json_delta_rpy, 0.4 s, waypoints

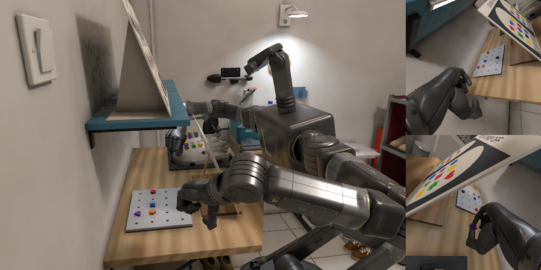R 452 -186 88, 13 19 -97, 35 91 22, 7, tips 18 30 106, 18 61 108, 6 44 66, -10 41 60, -21 40 54. L 468 329 130, 15 -23 -96, -50 82 -27, 23, tips 16 -20 106, 16 -73 107, 6 -44 74, -10 -40 66, -21 -39 59. Base. Camera 569 913 514, -19 -94 -29, -98 20 -1

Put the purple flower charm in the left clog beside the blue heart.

{"right": {"position": {"x": -54.3, "y": -75.1, "z": 29.0}, "rotation": {"roll": -5.9, "pitch": 3.7, "yaw": -8.9}, "grip": 0.03, "thumb": {"thumb_x": -0.2, "thumb_y": 0.8, "thumb_z": -1.8}, "index": {"index_x": -0.2, "index_y": -3.8, "index_z": -2.4}, "middle": {"middle_x": 0.0, "middle_y": 0.0, "middle_z": 0.7}, "ring": {"ring_x": -0.2, "ring_y": -0.7, "ring_z": 1.0}, "little": {"little_x": 0.5, "little_y": 0.0, "little_z": -0.1}}, "left": {"position": {"x": 0.3, "y": -0.2, "z": -0.6}, "thumb": {"thumb_x": 0.5, "thumb_y": 0.5, "thumb_z": 0.0}, "index": {"index_x": 0.0, "index_y": -0.3, "index_z": 0.0}, "middle": {"middle_x": 0.0, "middle_y": -0.2, "middle_z": -0.5}, "ring": {"ring_x": -0.1, "ring_y": 0.3, "ring_z": 0.0}, "little": {"little_x": 0.0, "little_y": 0.5, "little_z": 0.3}}, "base": {"forward": 0.2, "left": 0.2, "turn_left": 0.0}}
